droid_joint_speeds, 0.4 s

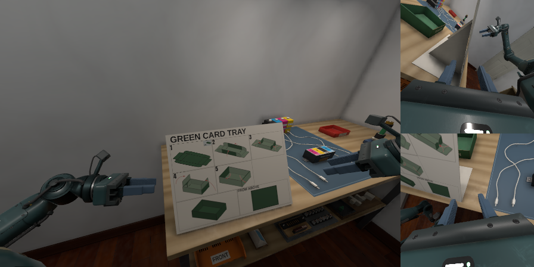R joints 57 69 -38 101 -80 76 -27, 503 -307 183, 40 51 -76, 80 -60 1, 50. L joints -30 58 24 129 -48 48 -39, 351 214 148, 39 -91 -15, -77 -41 49, 50. Torso joints 308. Base. Camera 118 19 464, 86 18 -48, 21 -98 0

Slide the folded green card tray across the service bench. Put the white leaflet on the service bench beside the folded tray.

done
